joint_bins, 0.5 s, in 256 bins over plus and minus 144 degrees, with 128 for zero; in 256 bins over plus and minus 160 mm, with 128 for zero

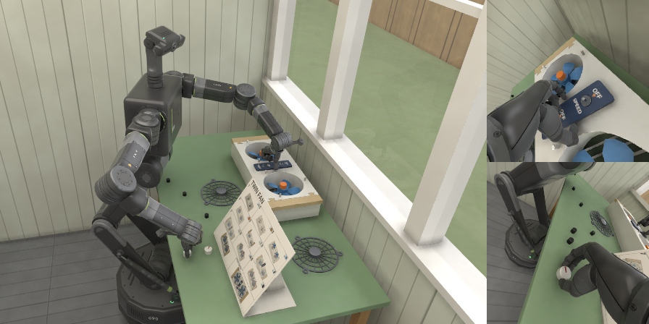R joints 82 92 -125 106 124 -51 -111, 203 -397 818, 0 0 -100, -13 99 0, 22, tips 15 27 124, 24 65 126, 6 64 126, -10 43 56, -22 42 51. L joints 84 9 -105 62 82 -109 167, 500 135 908, 1 2 -100, 39 -92 -1, 38, tips 15 -10 115, 15 -84 117, 7 -43 70, -10 -40 61, -21 -39 55. Torso joints 352. Base. Camera 450 -1569 2006, -4 84 -54, 99 9 6

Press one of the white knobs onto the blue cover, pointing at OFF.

128 129 129 129 127 127 129 18 128 128 128 128 128 128 128 128 128 128 128 128 128 128 128 129 129 128 130 128 127 128 104 128 128 128 128 128 128 128 128 130 128 129 130 128 128 130 128 128 128 128
